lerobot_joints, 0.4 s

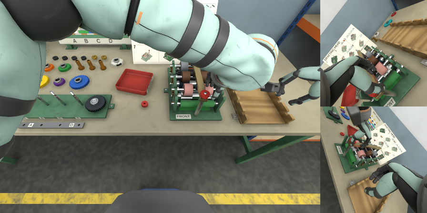R joints 21 71 29 129 125 -116 53, 413 -343 192, 0 0 -100, 91 42 0, 21, tips 13 22 104, 18 56 105, 3 56 105. L joints 137 13 -100 87 106 -79 124, 475 -169 148, 1 0 -100, -100 9 -1, 41, tips 15 -13 104, 18 -66 106, 3 -67 106. Torso joints 162. Base. Head 0 42. Camera 196 -3 463, 56 0 -83, 0 -100 0
{"right_j1.pos": 20.8, "right_j2.pos": 71.5, "right_j3.pos": 29.3, "right_j4.pos": 129.4, "right_j5.pos": 124.6, "right_j6.pos": -115.5, "right_j7.pos": 53.2, "right_grip.pos": 27, "right_thumb_x.pos": 12.7, "right_thumb_y.pos": 22.2, "right_thumb_z.pos": 104.2, "right_index_x.pos": 18.2, "right_index_y.pos": 56.2, "right_index_z.pos": 105.4, "right_middle_x.pos": 3.4, "right_middle_y.pos": 56.4, "right_middle_z.pos": 105.0, "left_j1.pos": 136.7, "left_j2.pos": 13.3, "left_j3.pos": -99.7, "left_j4.pos": 86.8, "left_j5.pos": 106.1, "left_j6.pos": -78.7, "left_j7.pos": 124.0, "left_grip.pos": 51, "left_thumb_x.pos": 15.1, "left_thumb_y.pos": -12.5, "left_thumb_z.pos": 104.5, "left_index_x.pos": 17.8, "left_index_y.pos": -66.5, "left_index_z.pos": 105.7, "left_middle_x.pos": 3.1, "left_middle_y.pos": -66.7, "left_middle_z.pos": 105.9, "t1.pos": 162.0, "forward.pos": 0.0, "left.pos": 0.0, "turn_left.pos": 0.0, "pan.pos": 0.1, "tilt.pos": 42.0}

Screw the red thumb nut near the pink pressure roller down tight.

{"right_j1.pos": 20.8, "right_j2.pos": 71.4, "right_j3.pos": 29.3, "right_j4.pos": 129.3, "right_j5.pos": 124.6, "right_j6.pos": -115.5, "right_j7.pos": 53.1, "right_grip.pos": 27, "right_thumb_x.pos": 12.8, "right_thumb_y.pos": 21.8, "right_thumb_z.pos": 104.2, "right_index_x.pos": 18.1, "right_index_y.pos": 56.0, "right_index_z.pos": 105.4, "right_middle_x.pos": 3.5, "right_middle_y.pos": 56.1, "right_middle_z.pos": 105.0, "left_j1.pos": 138.0, "left_j2.pos": 17.4, "left_j3.pos": -100.3, "left_j4.pos": 94.6, "left_j5.pos": 105.1, "left_j6.pos": -78.4, "left_j7.pos": 127.8, "left_grip.pos": 52, "left_thumb_x.pos": 13.2, "left_thumb_y.pos": -12.4, "left_thumb_z.pos": 104.3, "left_index_x.pos": 17.8, "left_index_y.pos": -66.7, "left_index_z.pos": 105.7, "left_middle_x.pos": 3.2, "left_middle_y.pos": -66.8, "left_middle_z.pos": 105.9, "t1.pos": 162.0, "forward.pos": 0.1, "left.pos": 0.0, "turn_left.pos": 0.0, "pan.pos": 0.0, "tilt.pos": 41.9}
